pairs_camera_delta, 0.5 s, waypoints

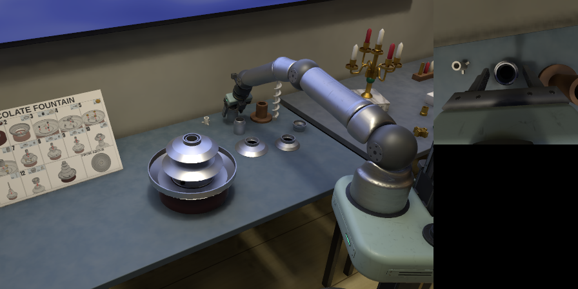R 71 -144 1756, -21 51 83, 90 -24 38, 74. Base. Camera 874, 1 -84 -54

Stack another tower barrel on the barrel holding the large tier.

position x=+0 y=-1 z=+0 rotation rx=+0.3 ry=-0.4 rz=-0.3 grip=-38 | base forward=+0 left=+0 turn_left=+0.0
